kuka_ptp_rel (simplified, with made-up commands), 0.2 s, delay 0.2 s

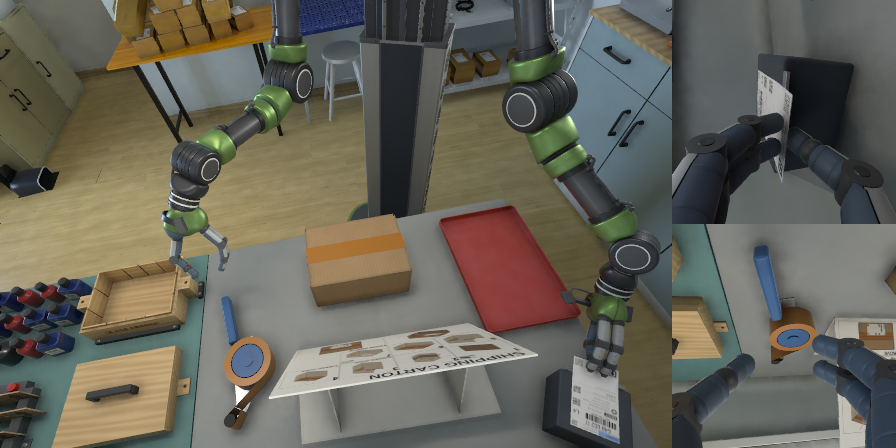R joints 8 9 89 -8 -49 -121, 655 -249 976, 42 38 -83, -64 77 3, 46, tips 0 -32 145, 12 31 146, -12 31 147. L joints 51 19 47 31 -52 -70, 555 567 860, 94 -5 -35, -34 2 -94, 0, tips 0 8 146, 12 -9 147, -12 -9 147. Torso joints 776. Base. Camera 885 228 1611, -53 -30 -79, -36 93 -11

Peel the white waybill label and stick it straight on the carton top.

R: PTP_REL {A1 0.01, A2 -0.08, A3 0.14, A4 0.01, A5 -0.03, A6 -0.02}
R: GRIP(46.4)
L: PTP_REL {A1 1.23, A2 -2.21, A3 4.61, A4 -0.55, A5 -2.65, A6 0.23}
L: SET_thumb({thumb_x 0.0, thumb_y -10.9, thumb_z -9.8})
L: SET_index({index_x 0.0, index_y 9.5, index_z -7.0})
L: SET_middle({middle_x 0.0, middle_y 9.2, middle_z -7.5})
